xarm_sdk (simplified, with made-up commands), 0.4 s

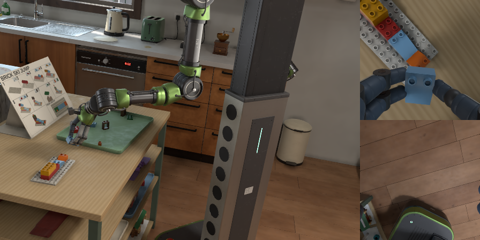R 307 -570 98, 4 -6 -100, -83 -56 0, 126, tips 0 -75 146, 12 74 147, -12 74 147. L 215 637 101, 13 41 -90, 99 1 14, 25, tips 0 21 144, 12 -22 146, -12 -22 146. Base. Camera -1173 1130 814, 75 -54 -38, -54 -83 12
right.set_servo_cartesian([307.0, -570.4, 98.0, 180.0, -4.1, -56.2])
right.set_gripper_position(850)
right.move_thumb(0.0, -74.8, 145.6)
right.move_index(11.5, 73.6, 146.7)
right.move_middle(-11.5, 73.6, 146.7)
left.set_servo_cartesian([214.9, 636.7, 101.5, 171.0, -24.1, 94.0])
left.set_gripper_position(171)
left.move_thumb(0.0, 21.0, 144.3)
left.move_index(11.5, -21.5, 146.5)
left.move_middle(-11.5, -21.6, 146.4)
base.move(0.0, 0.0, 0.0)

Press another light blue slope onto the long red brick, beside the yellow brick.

right.set_servo_cartesian([307.1, -570.2, 98.2, 180.0, -4.1, -56.2])
left.set_servo_cartesian([179.1, 705.8, 94.3, 179.5, -2.3, 130.0])
left.set_gripper_position(71)
left.move_thumb(0.0, 0.8, 136.3)
left.move_index(11.5, -1.7, 138.6)
left.move_middle(-11.5, -2.6, 139.5)
